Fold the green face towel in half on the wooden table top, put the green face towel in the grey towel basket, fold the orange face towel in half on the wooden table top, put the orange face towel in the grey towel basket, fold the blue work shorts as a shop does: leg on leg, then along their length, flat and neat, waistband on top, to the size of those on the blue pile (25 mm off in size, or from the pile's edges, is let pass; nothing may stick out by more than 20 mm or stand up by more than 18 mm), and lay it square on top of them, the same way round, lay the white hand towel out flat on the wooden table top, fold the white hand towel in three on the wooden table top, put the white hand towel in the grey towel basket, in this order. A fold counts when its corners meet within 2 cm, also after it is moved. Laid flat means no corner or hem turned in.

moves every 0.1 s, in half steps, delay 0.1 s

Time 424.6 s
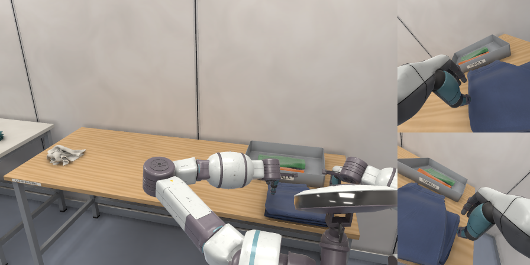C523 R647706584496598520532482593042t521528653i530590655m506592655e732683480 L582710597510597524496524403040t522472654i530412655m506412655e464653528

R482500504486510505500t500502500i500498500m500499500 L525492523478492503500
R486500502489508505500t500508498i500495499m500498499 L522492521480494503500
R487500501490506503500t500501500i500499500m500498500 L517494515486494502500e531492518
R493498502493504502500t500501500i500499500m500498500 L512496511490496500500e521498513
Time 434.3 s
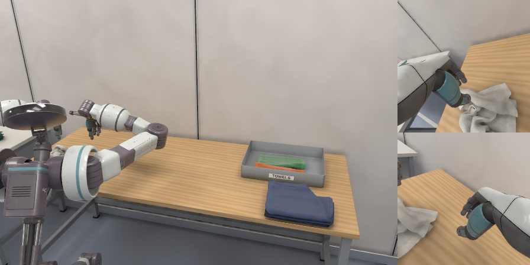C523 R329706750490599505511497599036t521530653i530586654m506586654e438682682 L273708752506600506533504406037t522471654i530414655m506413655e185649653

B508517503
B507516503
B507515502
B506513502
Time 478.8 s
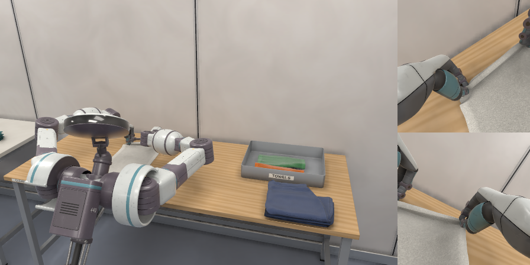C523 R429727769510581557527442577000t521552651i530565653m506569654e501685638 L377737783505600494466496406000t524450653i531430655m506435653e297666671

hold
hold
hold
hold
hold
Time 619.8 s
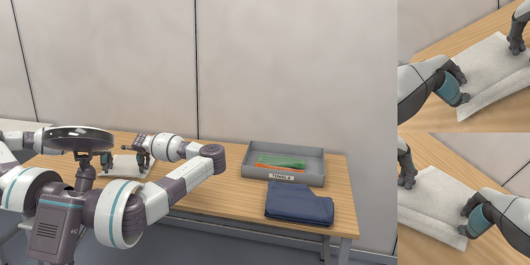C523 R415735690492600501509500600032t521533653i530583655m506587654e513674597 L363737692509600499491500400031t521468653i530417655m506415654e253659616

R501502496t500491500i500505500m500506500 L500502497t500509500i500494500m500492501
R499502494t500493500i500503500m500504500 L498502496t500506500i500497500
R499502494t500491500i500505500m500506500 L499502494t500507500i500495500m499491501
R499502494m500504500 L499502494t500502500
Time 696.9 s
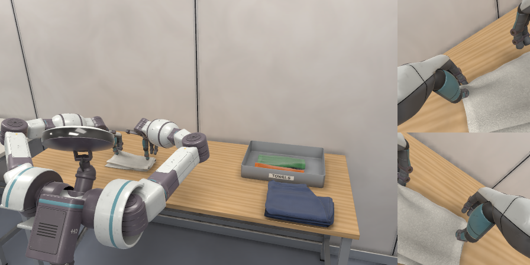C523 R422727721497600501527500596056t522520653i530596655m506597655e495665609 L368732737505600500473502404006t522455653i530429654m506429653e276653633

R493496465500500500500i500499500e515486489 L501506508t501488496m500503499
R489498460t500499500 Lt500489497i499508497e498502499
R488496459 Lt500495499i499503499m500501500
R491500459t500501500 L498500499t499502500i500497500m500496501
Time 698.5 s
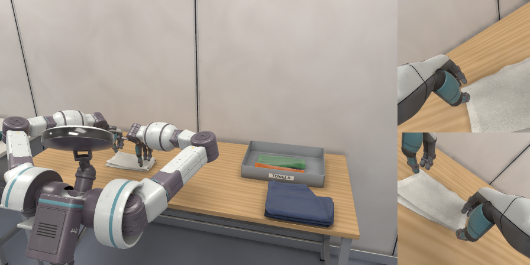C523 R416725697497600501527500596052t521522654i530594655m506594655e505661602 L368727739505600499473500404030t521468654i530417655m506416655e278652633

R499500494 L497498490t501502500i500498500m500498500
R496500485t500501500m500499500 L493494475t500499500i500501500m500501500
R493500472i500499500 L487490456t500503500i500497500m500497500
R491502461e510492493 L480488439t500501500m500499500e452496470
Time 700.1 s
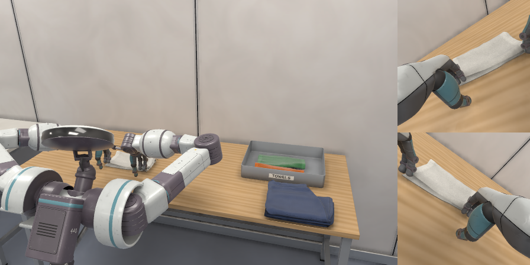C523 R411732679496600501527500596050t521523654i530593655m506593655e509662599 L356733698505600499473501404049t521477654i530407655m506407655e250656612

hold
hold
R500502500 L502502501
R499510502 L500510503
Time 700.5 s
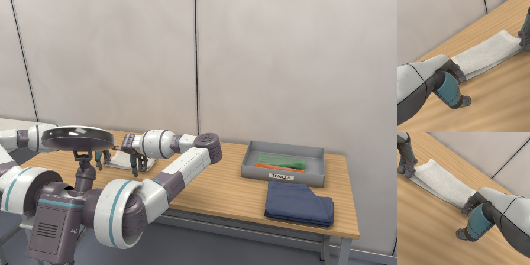C523 R411732679497600501527500596050t521523654i530593655m506593655e509662599 L356734697505600499473500404049t521477654i530407655m506407655e249657612

R502516504 L501518506
R503514510 L505516511
R505506516 L507508515
R505502521 L505500516
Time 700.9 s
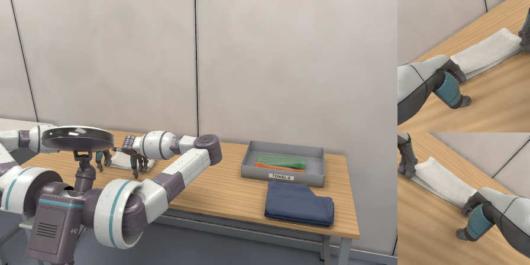C523 R412734680497600501527500596050t521523654i530593655m506593655e508663600 L357736699505600499473500404049t521477654i530407655m506407655e250657613

R506500519 L503500517
R506500519 L504500518
R506500522 L505500516
R506502522e496494502 L507500518
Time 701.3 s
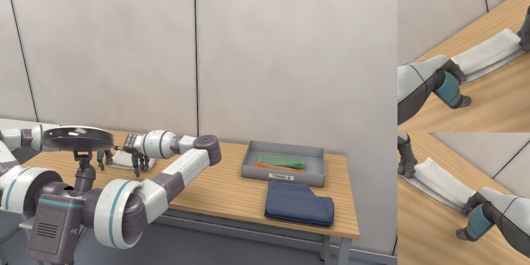C523 R413734684497600501527500596050t521523654i530593655m506593655e508664600 L358736702505600499473500404049t521477654i530407655m506407655e252656615

R506502522e496496502 L504500518
R506500522 L505500516
R506500519 L504500515
Rm499501500 L502502511
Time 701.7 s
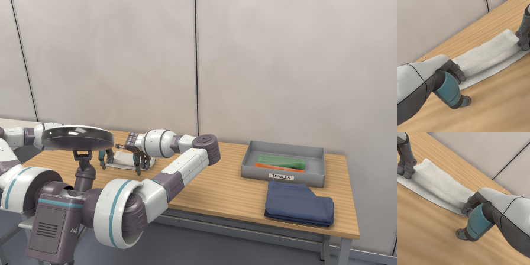C523 R414734689497600501527500596050t521523654i530593655m506593654e507664601 L359736706505600499473500404049t521477654i530407655m506407655e255655617

R502500504 L501500506
hold
R500500500m500501500
hold
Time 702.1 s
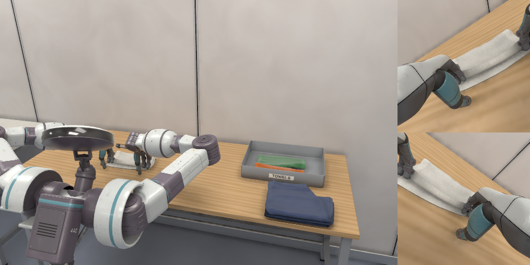C523 R414734690497600501527500596050t521523654i530593655m505593654e506664601 L359736707505600499473500404049t521477654i530407655m506407655e256655618

R498500496
R496498492
R493498490 L500500503
R493496490 L502500504
R495494494
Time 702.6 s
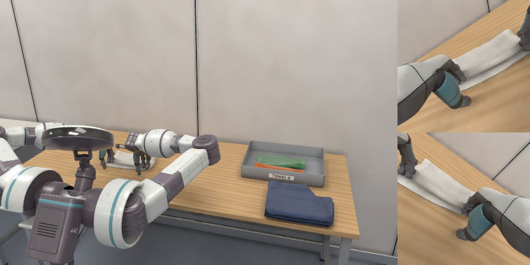C523 R414734688497600501527500596051t521523654i530593655m505594654e507664601 L359736707505600499473500404049t521477654i530407655m506407655e256655618

R497492500 L500500503
R500494507 L501500506
R503498512 L501500506
R504502515 L502502507
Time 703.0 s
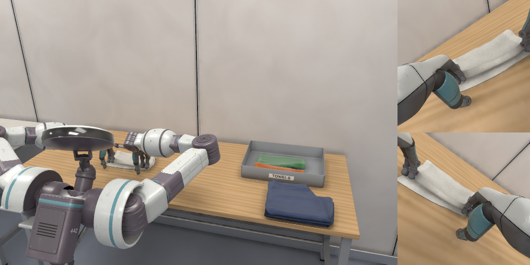C523 R413733688497600501527500596051t521523654i530593655m505594654e506664601 L359736708505600499473500404049t521477654i530407655m506407655e256655619

R504502515 L502500507
R504502515e495498504 L502500507
R505500516e496494502 L501500506
R504502518 L501500506
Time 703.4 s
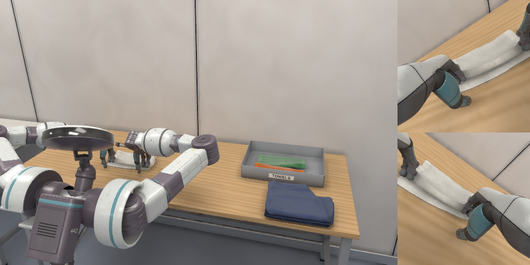C523 R414733691497600501527500596051t521523654i530593655m505594654e505664602 L360736709505600499473500404049t521477654i530407655m506407655e257655619

R506504519 L502500507
R505508516 L502502507
R505504514 L501500508
R503500512 L501498508
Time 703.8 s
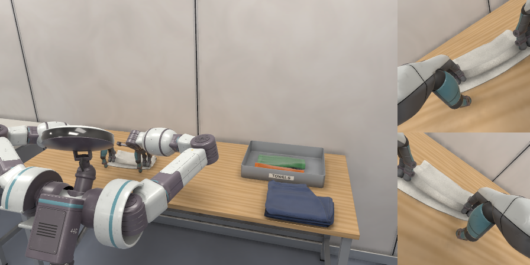C523 R415734695497600501527500596051t521523654i530593655m505594654e504664603 L360736710505600499473500404049t521477654i530407655m506407655e258655620

R503500512 L502500507
L504500505
hold
L500500500
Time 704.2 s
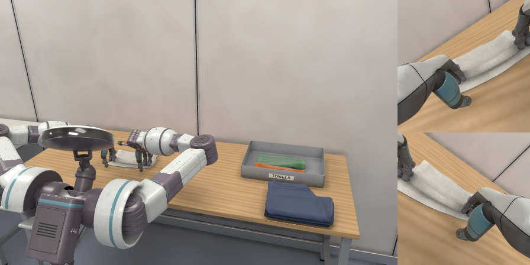C523 R415734697497600501527500596050t521523654i530593655m505594654e504665603 L360736712505600499473500404049t521477654i530407655m506407655e259654621

R500500500
hold
hold
R502502501497500500500 L500502503499500502500
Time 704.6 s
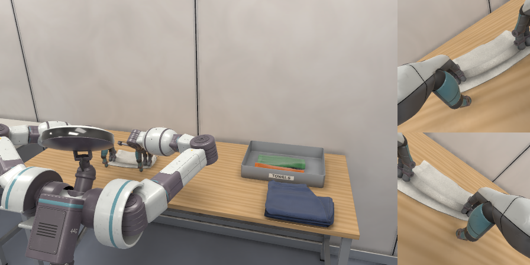C523 R415734697497600501527500596050t521523654i530593655m505594654e504665603 L360736712505600499473500404049t521477654i530407655m506407655e259654621

R502504501496500502500 L500502503496500502500
R500506503493500502500 L502504501493500502500
R500508503493500502500 L502504501492500501500
R504506495494500501500m501499500 L502504497
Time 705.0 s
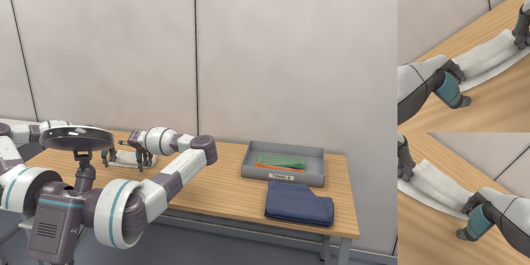C523 R415735697495600498527504596050t521523654i530593655m505593654e504666603 L361737712504600496473497404049t521477654i530407655m506407655e260654622

R506504485 L505502489
R515504469e522492484 L516502475m500501500e498504499
R527504456e537492473 L528502461e502502501
R536502447e546494464 L537502453e506496502
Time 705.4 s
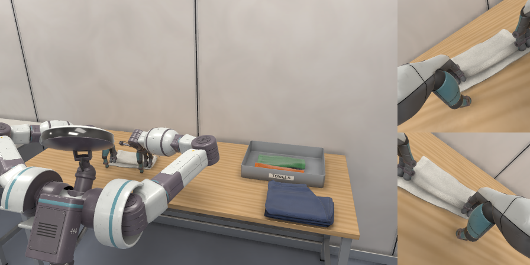C523 R417735693495600496527505596050t521523654i530593655m506593654e506665602 L363737709504600494473496404049t521477654i530407655m506407655e261654622

R538502444e547498463 L540502452e506496505
R536500444m499500500e546496461 L540502452
R533502448e542498463 L537502453
R533502448i500499500e544498460 L537502453
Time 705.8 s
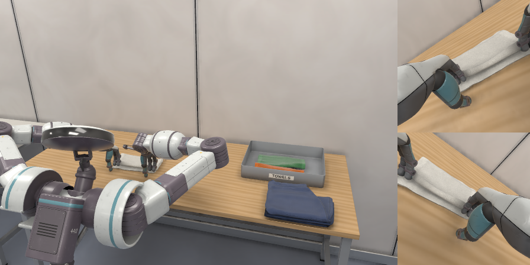C523 R425735682495600497527504596050t521523654i530593655m506593654e516664594 L371737699504600495473496404049t521477654i530407655m506407655e262653623

R536500447e542498459 L537502453
R530500455e532496466 L531502461m501500500
R521502468 L523502472
R509502481 L511502485
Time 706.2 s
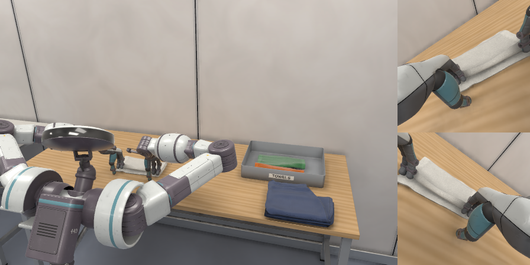C523 R432735672495600497527504596050t521523654i530593655m506593654e524664586 L377737690504600495473496404049t521477654i530407655m506407655e264652624

R503502492m500500501 L504502495m500500499
hold
hold
R499496502
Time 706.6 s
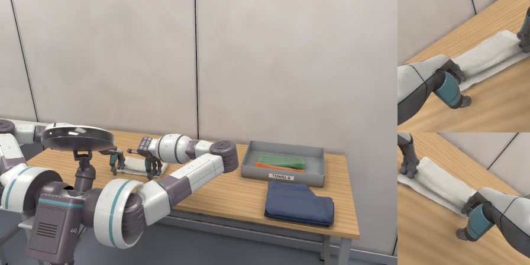C523 R432735670495600496527505596050t521523654i530593655m506593655e526664584 L378737689504600494473496404049t521477654i530407655m506407654e265652625

R499494502
R499494504 Lm500500501
R500498510m500500499 Li500499500
R502500511
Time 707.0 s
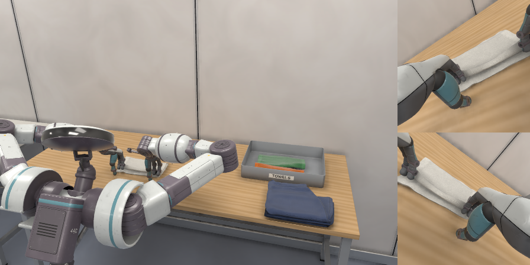C523 R432734671495600496527505596050t521523654i530593655m506593655e525663585 L378737689504600494473496404049t521477654i530407655m506407654e265652625

R502502511
R502500511
R500500510 Lm499499501
R501502506
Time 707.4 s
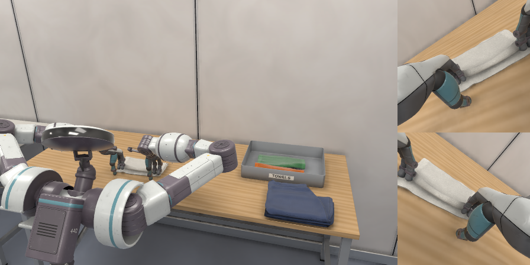C523 R433734673495600496527505596050t521523654i530593655m506593654e525664585 L378737689504600494473496404050t521477654i530407655m506407654e265651625

R500506503 Lm499499500
R502508501
R500508500
R500506500i500501500
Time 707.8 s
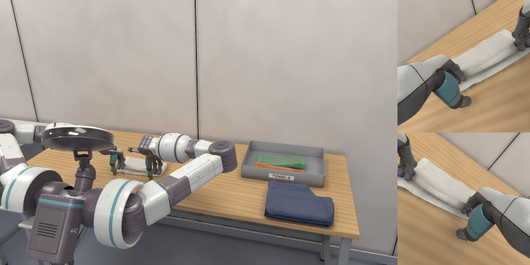C523 R433735674495600496527505596050t521523654i530592655m506593654e524664586 L378737689504600494473496404050t521477654i530407655m505407654e265651625

hold
Li500501500
Rm500501501 Lm501500500
hold
B493500500
B480500500
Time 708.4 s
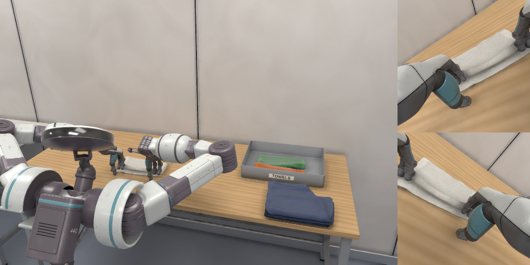C523 R433735674495600496527505596050t521523654i530593655m506593655e524665586 L378737689504600494473496404049t521477654i530407655m506407654e265652625

Ri500501500 B464500500
B451500501
Ri500499500 Li500499500 B442500501
Rm501499500 Lm500501501 B438500500
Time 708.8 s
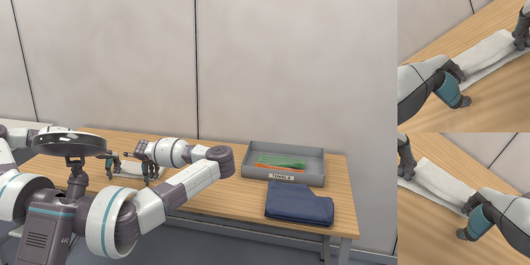C523 R428735659495600497527505596052t521523654i530594655m506594655e521665574 L374737674504600494473496404050t521477654i530407655m506406654e261651612

B438501500
Ri500498500 Li500501500m499502501 B441501500
Li500501500m499502500 B448500501
B459500501
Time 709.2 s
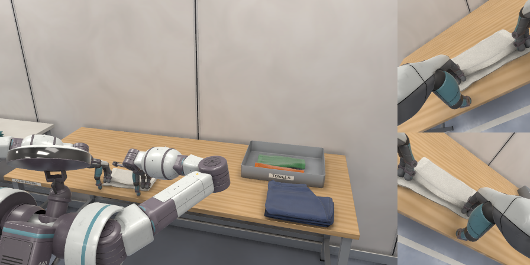C523 R421735634495600497527505596051t521523654i530594655m506594655e514665549 L367737649504600495473496404050t521477654i530407655m506407655e254652587

Rm500499499 B472500500
Rm499499499 B487500500
Rm499499499 Lm501499500
hold
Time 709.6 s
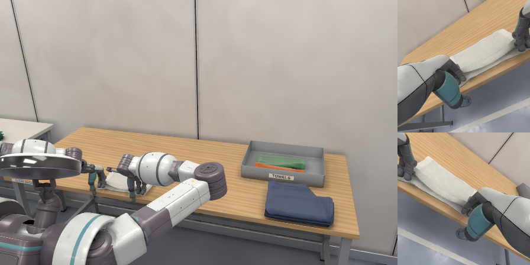C523 R418735624495600497527505596050t521523654i530593655m506593654e510665537 L364737639504600495473496404049t521477654i530407655m505408655e250652575

Ri500501500
Rm500501501 Lm500499500
Lm500498500
Ri500502500m500501501
